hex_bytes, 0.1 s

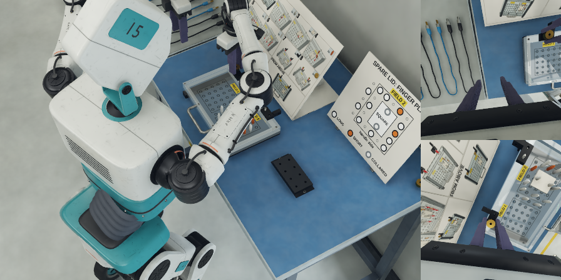R 36 1320 1226, 0 100 -1, -71 0 -70, 24. L -151 1273 1347, 0 100 0, 46 0 -89, 56. Base. Camera 1402, -3 82 58, 100 4 0

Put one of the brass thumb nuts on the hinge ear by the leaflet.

8008008007FF803AC2FF480080080080080080090F800800800
